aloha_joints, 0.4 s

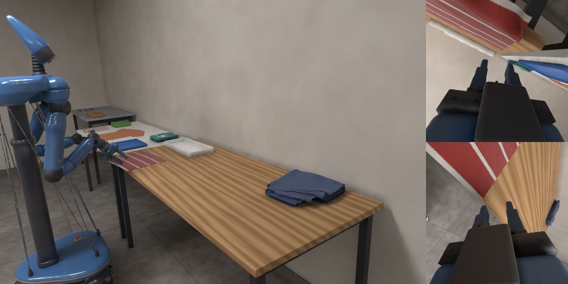R joints -28 -23 143 -32 -86 -46, 394 -185 82, 67 -25 -70, 63 -31 72, 37. L joints -11 -39 142 -14 -42 -147, 396 190 87, 89 -1 -46, -13 95 -28, 38. Torso joints 594. Base. Camera -123 -2041 628, 53 81 -24, 83 -56 -5
[-0.193, -0.674, 2.479, -0.240, -0.727, -2.565, 0.40, -0.484, -0.401, 2.501, -0.565, -1.508, -0.802, 0.40, 0.594, 0.000, 0.000, 0.000]

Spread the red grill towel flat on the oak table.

[-0.285, -0.491, 2.475, -0.262, -0.991, -2.550, 0.40, -0.432, -0.372, 2.508, -0.485, -1.533, -0.705, 0.40, 0.594, 0.000, 0.000, 0.000]
